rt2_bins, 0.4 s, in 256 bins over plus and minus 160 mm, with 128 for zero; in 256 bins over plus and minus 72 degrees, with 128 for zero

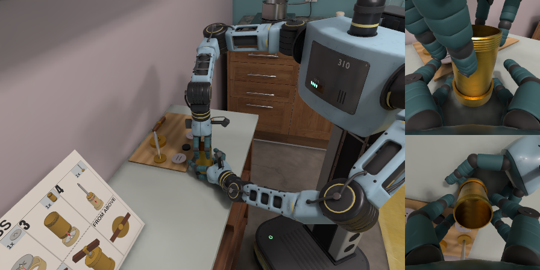R 437 -184 86, 1 0 -100, 43 90 0, 54, tips 18 -35 131, 19 35 131, -19 35 131, -19 -35 131. L 438 -182 31, 17 -97 -18, -98 -18 0, 95, tips 19 55 131, 19 -56 131, -19 -38 134, -19 40 133. Base. Camera 672 512 694, -26 -76 -60, -93 36 -6

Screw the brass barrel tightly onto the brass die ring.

0 128 128 128 128 128 214 133 128 128 128 128 128 128 128 128 128 128 128 128 128 128 128 128 128 128 37 128 128 128 128 128 128 128 128 128 128 128 128 128 128 128
